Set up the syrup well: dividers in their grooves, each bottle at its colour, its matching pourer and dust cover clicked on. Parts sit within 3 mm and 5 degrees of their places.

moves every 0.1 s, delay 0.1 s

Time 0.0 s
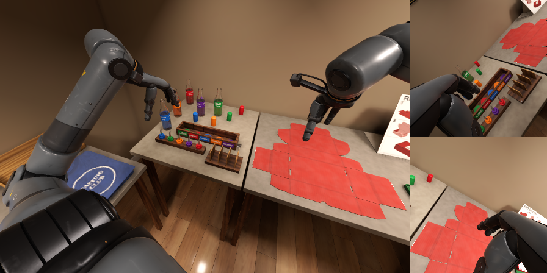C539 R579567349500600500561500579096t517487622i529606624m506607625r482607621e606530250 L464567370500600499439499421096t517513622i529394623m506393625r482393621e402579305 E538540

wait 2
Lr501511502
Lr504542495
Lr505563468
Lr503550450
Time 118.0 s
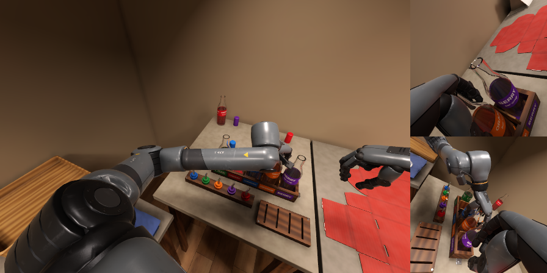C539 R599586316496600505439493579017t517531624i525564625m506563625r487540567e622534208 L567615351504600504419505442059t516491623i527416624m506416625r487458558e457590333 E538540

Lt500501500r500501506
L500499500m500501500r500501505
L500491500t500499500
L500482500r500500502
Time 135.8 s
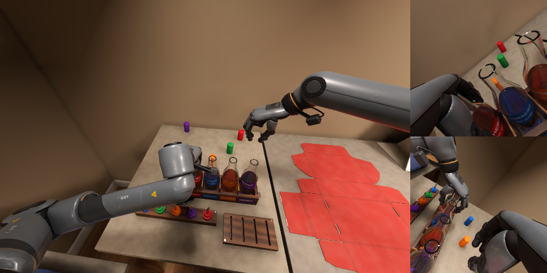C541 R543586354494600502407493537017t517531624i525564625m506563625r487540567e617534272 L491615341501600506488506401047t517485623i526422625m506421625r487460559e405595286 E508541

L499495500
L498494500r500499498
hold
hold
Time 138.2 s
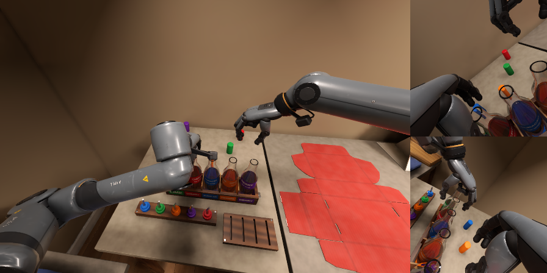C540 R534584350494600502410494544038t517520624i526574625m506574625r487540567e616532272 L490598340501600506488506401064t516494623i527413625m506413625r487460566e407591292 E508541

R455503479500510500500 L489476504500502500500
R454505479500510500500 L477477508500503500500
R453506479500510500500 L466477512500504500500
R453506480500510500500 L459478515500505500500
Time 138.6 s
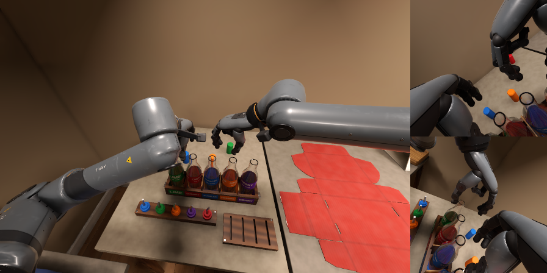C540 R514585341495600503418494556039t517519624i526574625m506574625r487540567e612529277 L483587343501600506485506401064t516494623i527413625m506413625r487460566e405588294 E508541

R454507480501510500500e477502526 L456479517500505500500
R454508480501510500500 L455480517500505500500
R455509480500510501500 L455480517500505501500
R456512480500510501500 L455481517500505501500
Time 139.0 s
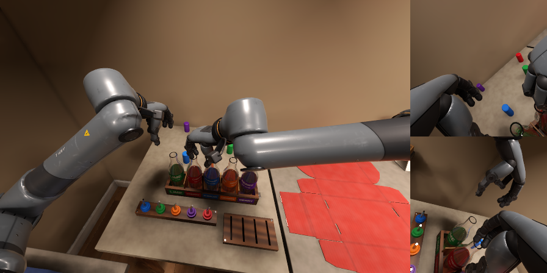C540 R491590331496600504428494569039t517519624i526574625m506574625r487540567e599531291 L461577351502600506476506403064t516494623i527413625m506413625r487460566e394585284 E508541

R456514481500510500500 L455482517500505500500
R457518481500510500500e455512527 L454484517500505500500
R458521481500510501500e454514523 L454484517500505500500
R462527483500510501500e454518519 L457487516500505500500
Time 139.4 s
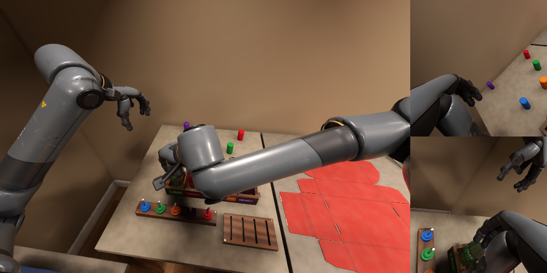C540 R472598322496600504440494580039t517519624i526574625m506574625r487540567e580537303 L441569359502600505468506405064t516494623i527413625m506413625r487460566e391582280 E508541

R468533485501510500500 L462491514501504501500
R477538489501509500500 L473498510501503501500
R485540493500508500500 L485504506
R493533496500506500500e482519502 L494504503
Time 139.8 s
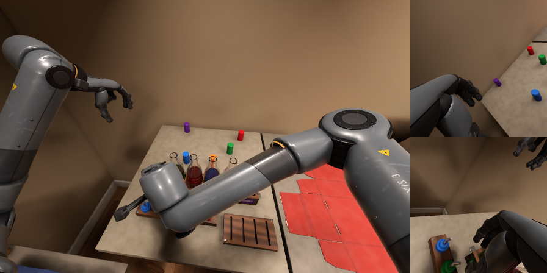C540 R461615317497600505452494587039t517519624i526574625m506574625r487540567e563549307 L428569364503600506463506407064t516494623i527413625m506413625r487460566e390582279 E508541

R499522499
R501511500500501501500
L501499499
hold
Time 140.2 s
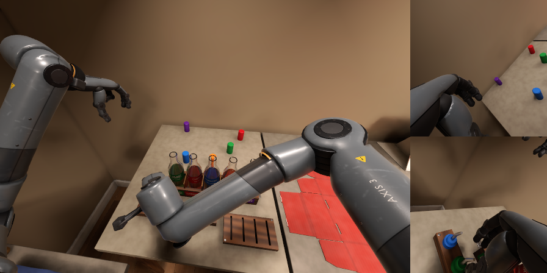C540 R460620317497600505454494589039t517519624i526574625m506574625r487540567e561551307 L428568364502600506463506407064t516494623i527413625m506413625r487460566e389581279 E508541

hold
hold
R500510499
R499520499
R499527499
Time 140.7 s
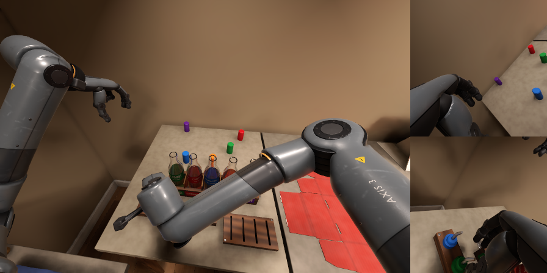C540 R460623316497600505454494589039t517519624i526574625m506574625r487540567e560554307 L428568364502600506463506407064t516494623i527413625m506413625r487460566e389581279 E508541

R499529499e494512499
R500526499e495510499
R500520500e497512498
R500511500
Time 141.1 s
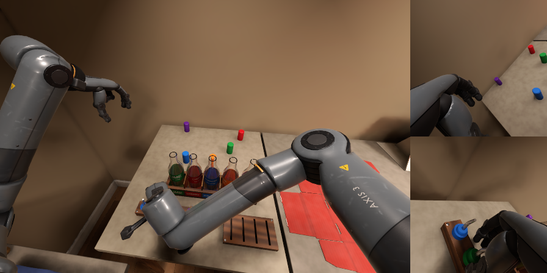C540 R460635316497600505454494589039t517519624i526574625m506574625r487540567e558560307 L428568364502600506463506407064t516494623i527413625m506413625r487460566e389581279 E508541

hold
hold
Rt500505500i500496500m500497500
Rt500507500i499494500m500495500
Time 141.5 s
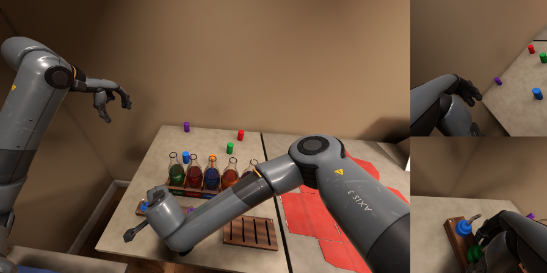C540 R460637316497600505454494589037t517520624i526573625m506574625r487540567e558561307 L428568364502600506463506407064t516494623i527413625m506413625r487460566e389582279 E508541

Ri499494500m500495500
Rt500501500i499493500m500495500
R500501501i499493499m500495500
Rt500504499i500498499m500499500
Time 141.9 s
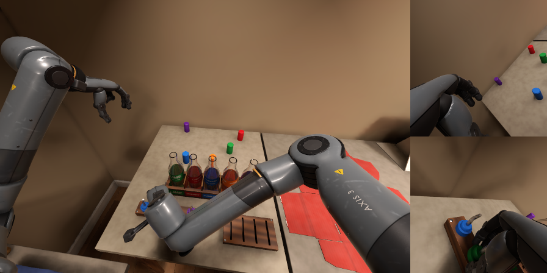C540 R460637316497600505454494589030t517521624i525566625m506568625r487540567e558561307 L428568364502600506463506407064t516494623i527413625m506413625r487460566e389582279 E508541

Rt500510498i500498499m500499499r500500499
Rt501515497i500497499m500498499r500500497
Rt501517496i499493498m500495498
Rr500500497
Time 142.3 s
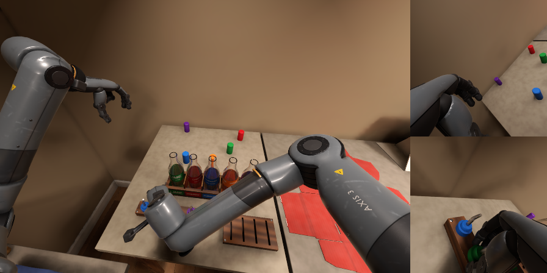C540 R460637316497600505454494589028t517522624i525566625m506568624r487540564e558561307 L428568364502600506463506407064t516494623i527413625m506413625r487460566e389582279 E508541

Rm500494498r500500497
Rr500500497
Rr500500497
Rr500500497
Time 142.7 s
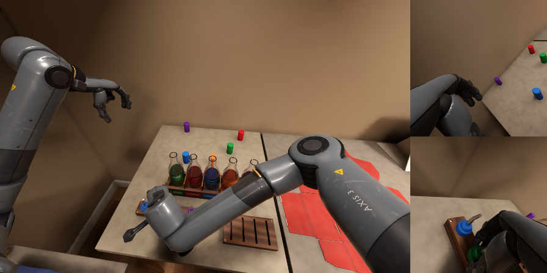C540 R460637316497600505454494589028t517522624i525565624m506567624r487540561e558561307 L428568364502600506463506407064t516494623i527413625m506413625r487460566e389582279 E508541

hold
R501499501r500501498
R501492501
R501483501
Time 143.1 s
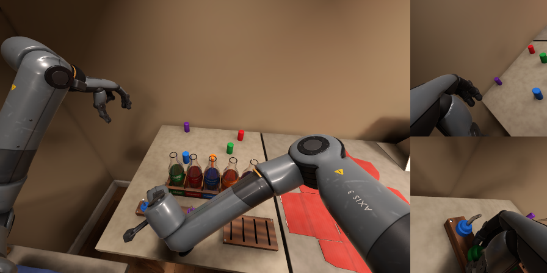C540 R460635316497600505455494589026t518524623i525565624m506567624r487541558e559560307 L428568364502600506464506407064t516494623i527413625m506413625r487460566e389582279 E508541

R501473500500499500500r500501499
R501466502t500509498i500495499m500496499e505479502
R502460506r500501499e507473502
R505456512r500501499
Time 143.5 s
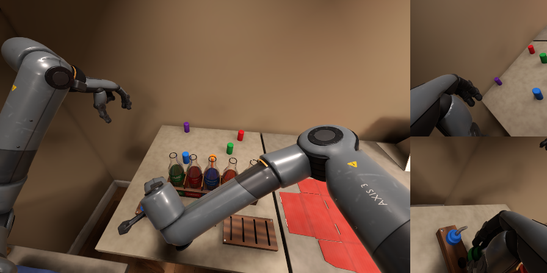C540 R460624317497600505454494589026t517525623i525565624m506568625r487542557e560556307 L428569364502600506464506407064t516494623i527413625m506413625r487460566e389582279 E508541

R507456517
R509456520
R511458522e515475496
R511459524500500499500e513473495
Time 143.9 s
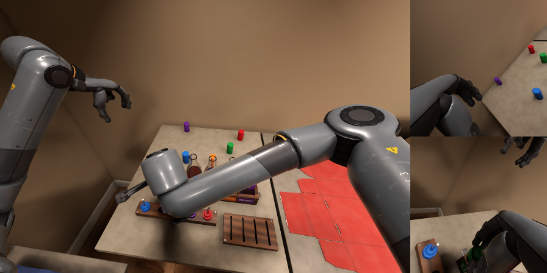C540 R464602326497600505454494588026t516524623i525565625m506568625r486543556e568541306 L428568364502600506463506407064t516494623i527413625m506413625r487460566e389582279 E508541

R511460526
R511462526
R511466526
R511472524
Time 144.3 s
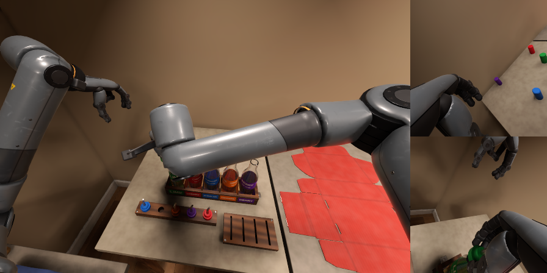C540 R469585338498600505454494588026t516524623i525565625m506568625r486543556e574532304 L428568364502600506463506407064t516494623i527413625m506413625r487460566e389582279 E508541

R509485518
R506498512t502509498m500495498
R503508507
R501513502
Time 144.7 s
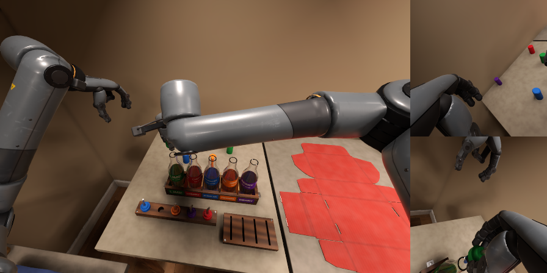C540 R472582344498600505454494588026t517524623i525565625m506568624r486543556e575532304 L428568364502600506464506407064t516494623i527413625m506413625r487460566e389582279 E508541

R500510500
Re499498500
hold
hold
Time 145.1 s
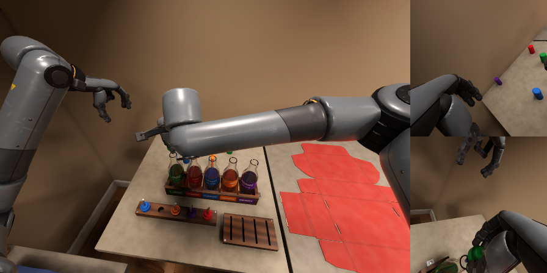C540 R472585344498600505454494588026t517524623i525565625m506567624r486543556e575533304 L428568364502600506464506407064t516494623i527413625m506413625r487460566e389582279 E508541

hold
hold
R499504499498500499500
R498508499496500498500
R498510499497500498500
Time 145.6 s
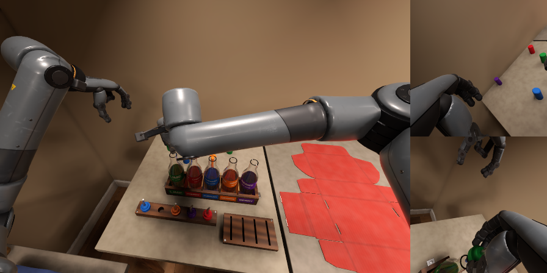C540 R472586344499600503454496589026t517524623i525565625m506567624r486543556e574533304 L428568364502600506463506407064t516494623i527413625m506413625r487460566e389582279 E508541

R499509500
R500505500
R501502500
hold
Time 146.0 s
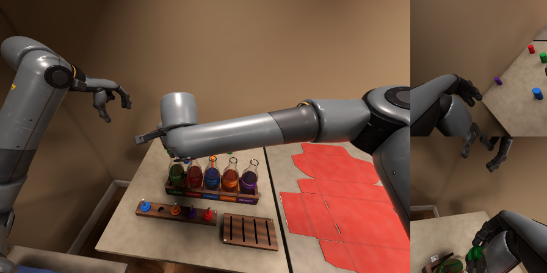C540 R471589343500600502454499589026t517524623i525565624m506567624r486543556e573534304 L428568364502600506463506407064t516494623i527413625m506413625r487460566e389582279 E508541

hold
hold
R500505500t501513497i500494498m500495498r500500501
R500510500t502521495i499490497m500491497
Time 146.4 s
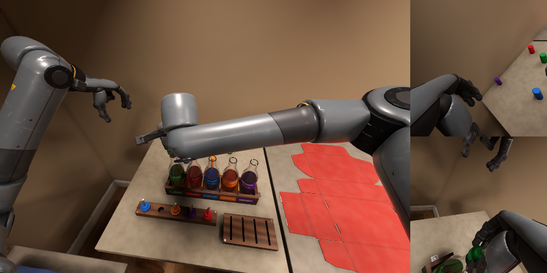C540 R472590344500600502454499589026t517524623i525565624m506567624r486543556e573535305 L428568364502600506463506407064t516494623i527413625m506413625r487460566e389582279 E508541

R500512499t503527492i499487496m500488495
R500512500t503527492i499487496
R499512500i499486496m500487495
R500516499t504531489i499485495m500486494
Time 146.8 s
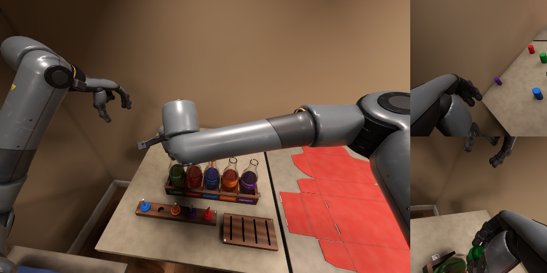C540 R471593344500600502454498589024t517525623i525564624m506567624r486543557e573537305 L428568364502600506463506407064t516494623i527413625m506413625r487460566e389582279 E508541

R500519500t504535486i499484494m500485494
R500522501t505538485i499483494m500484494
Rr500500499
R501520501
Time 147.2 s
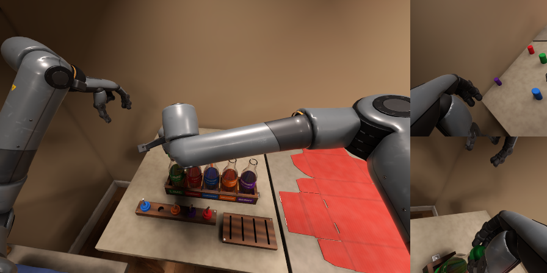C540 R471595344499600503454497589022t517526623i525562624m506567623r486543557e573538306 L428568364502600506463506407064t516494623i527413625m506413625r487460566e389582280 E508541

Rt505537484
hold
hold
R501521501
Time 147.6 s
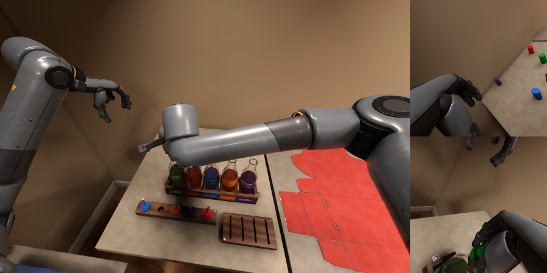C540 R471595344499600504454496589022t517526623i525562624m506567623r486543556e573538306 L428568364502600506463506407064t516494623i527413625m506413625r487460566e389582280 E508541

R501522501
hold
hold
R500515502
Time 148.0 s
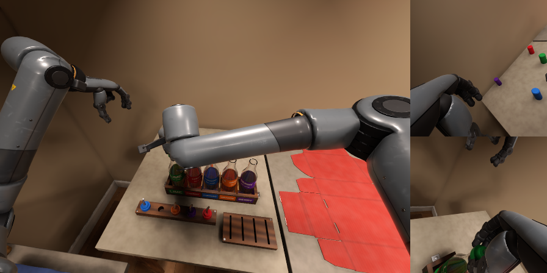C540 R471595345499600504454496589022t517526623i525562624m506567622r486543556e573539307 L428568364502600506463506407064t516494623i527413625m506413625r487460566e389582280 E508541

R500509502t503529490i499488496m500487496e499499500
R500506502t501510498i500496499m500495499e499498500
R501505501t500499500i500501500m500500499e500500500
R501503500i500501500m500501500e500500500
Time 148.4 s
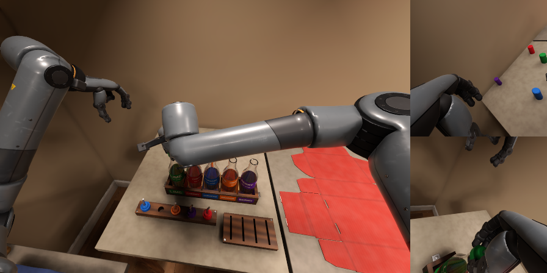C540 R471594344500600502454498589024t517524623i525562624m506567623r486543556e573537305 L428568364502600506464506407064t516494623i527413625m506413625r487460566e389582279 E508541

R501500500t500500499i500502500m500502500
R500492500t500499499i500503500m500502500
R500484500t500496500i501508501m500506501r500499502
R500475500t500496500i501508500m500506501r500499505
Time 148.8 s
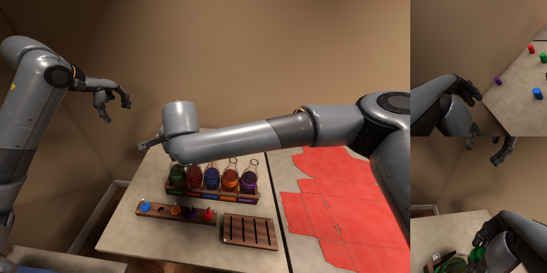C541 R471592343500600502454499589030t516522622i525565624m506570623r486543556e573535304 L428568364502600506464506407064t516494623i527413625m506413625r487460566e389581279 E508541

R500468500t500497501i501506501r500497506
R500466500t500499501i500503500m500500501r500498506e500481496
R500467498m500499501r500499505
R498474492t500501500i500501500r500500504
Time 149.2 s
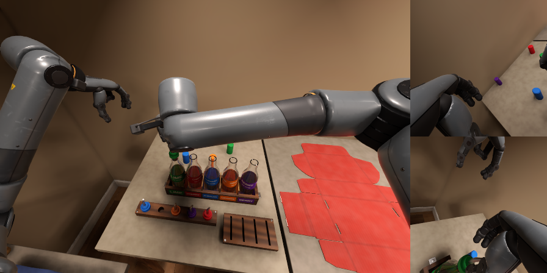C540 R471578343500600502454498589039t516518623i526573624m506574624r487540563e573528303 L428568364502600506464506407064t516494623i527413625m506413625r487460566e389582279 E508541

R496485484
R495500474
R495513465501500501500
R503524464e507507500
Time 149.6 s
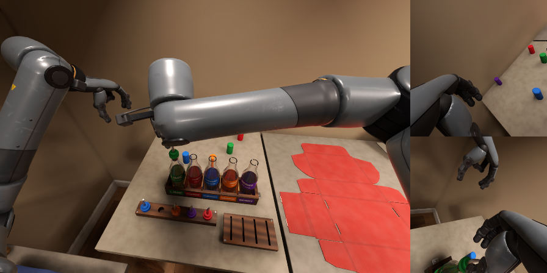C540 R470574336500600502454498589038t516519623i526574625m506574624r487540566e573526303 L428568364502600506463506407064t516494623i527413625m506413625r487460566e389582279 E508541

R514531467e514509498
R524535473500500501500e523514496
R531536478e528516493
R535536482501500500500
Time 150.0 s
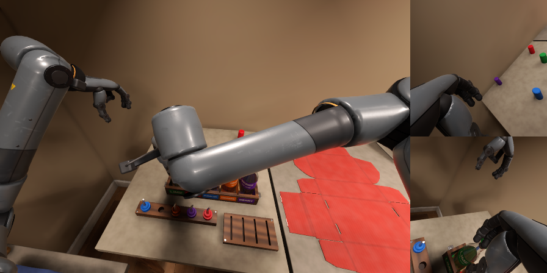C540 R477588321498600503454496589038t516519623i526574625m506574624r487540566e583532301 L428568364502600506463506407064t516494623i527413625m506413625r487460566e389582279 E508541

R535533485
R525523490500500500500
R514514495
R508510497
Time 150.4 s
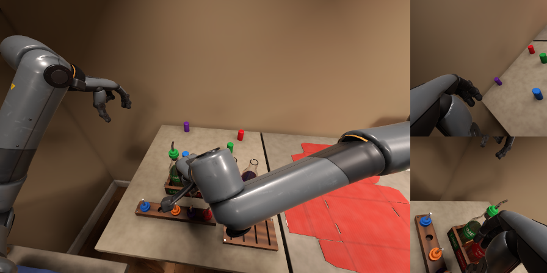C540 R489600316498600504454495589038t516519623i526574625m506574624r487540566e593539297 L428568364502600506463506407064t516494623i527413625m506413625r487460566e389581279 E508541

R507509497
R505508496500499500500e511540495 Le500499500
R508509497e515580488
R510509498e510588480
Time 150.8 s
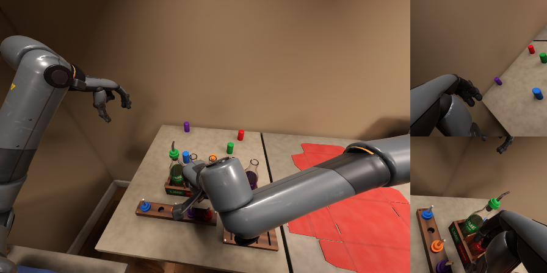C540 R493604314498600504453495588038t516519623i526574625m506574624r487540566e598557294 L428568364502600506463506407064t516494623i527413625m506413625r487460566e390582279 E508541

R511509498501501500500e503581473
R514516496e500581460
R517524494e501578446
R517527494501501501500e499560444
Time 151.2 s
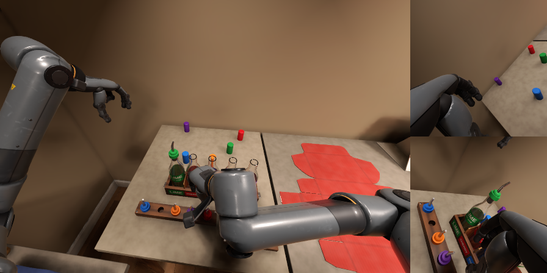C541 R499610313498600504454495588038t516519623i526574625m506574624r487540566e599592276 L428568364502600506463506407064t516494623i527413625m506413625r487460566e389581279 E508541

R511524496e499535460
R504518499e500514481
R500510500e500504494
hold
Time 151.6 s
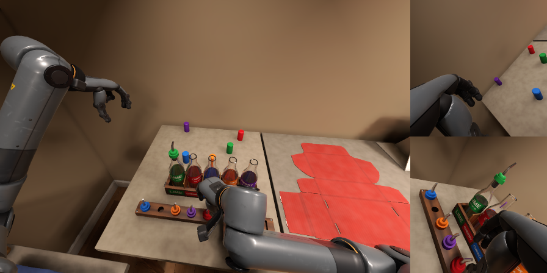C540 R502619312497600505454494589038t516519623i526574625m506574624r487540566e599601266 L428568364502600506463506407064t516494623i527413625m506413625r487460566e389582279 E508541

hold
hold
hold
R500500500
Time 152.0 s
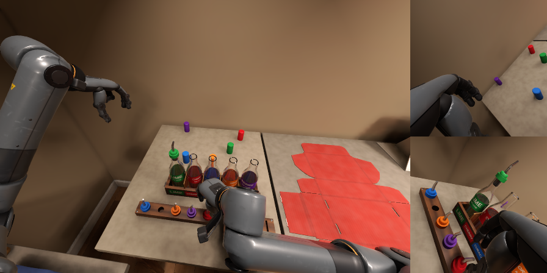C540 R502620312497600505454494589038t516519623i526574625m506574624r487540566e599601266 L428568364502600506463506407064t516494623i527413625m506413625r487460566e389581279 E508541

R500503500
R500509500
R499515500
R499520499
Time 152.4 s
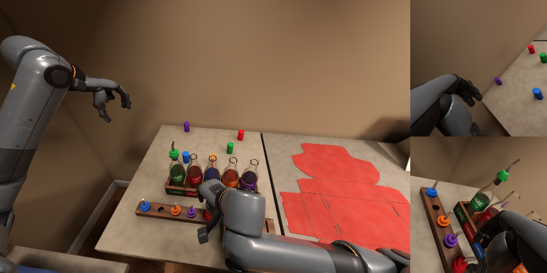C540 R502622312497600505454494589038t516519623i526574625m506574624r487540566e599602264 L428568364502600506463506407064t516494623i527413625m506413625r487460566e389581279 E508541

R499523499
R500524500
R500522500
R501518500
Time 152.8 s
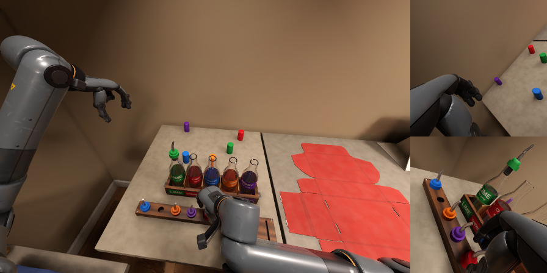C540 R502631312497600505454494589038t516519623i526574625m506574624r487540566e600603261 L428568364502600506463506407064t516494623i527413625m506413625r487460566e389581279 E508541

R500512500
R500505500
hold
Rt501504500i500496500m500496500
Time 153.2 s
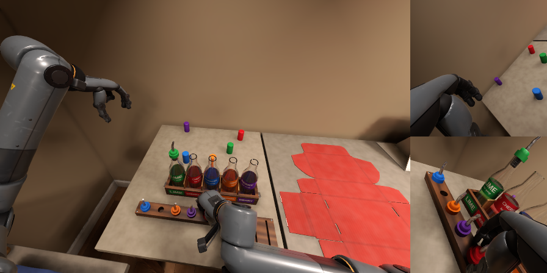C540 R502636312497600506454494589038t516519623i526574625m506574624r487540566e600604259 L428568364502600506464506407064t516494623i527413625m506413625r487460566e389581279 E508541

Ri500495500m500495500
Rt501504500i500495500m500495500
Rt501505500i500495500m500495500
Ri500495500m500495500
